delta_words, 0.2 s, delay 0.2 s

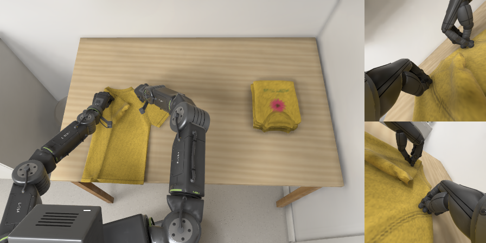R -218 1141 617, -5 100 5, -70 -7 71, 0, tips 11 51 98, 17 35 103, 4 34 102, -10 38 102, -23 40 92. L -358 1135 616, 11 88 46, -20 47 -86, 0, tips 12 -40 100, 20 -43 106, 3 -39 104, -10 -41 103, -23 -44 92. Base. Camera 1952, -3 91 41, 100 4 0

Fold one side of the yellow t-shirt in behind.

R down 2 tipaway 0t505515490i499487492m500497499r500500500l500500500 L left 4 down 1 away 1t503475486i497519491m501510495r500504500l500503500 B500500500
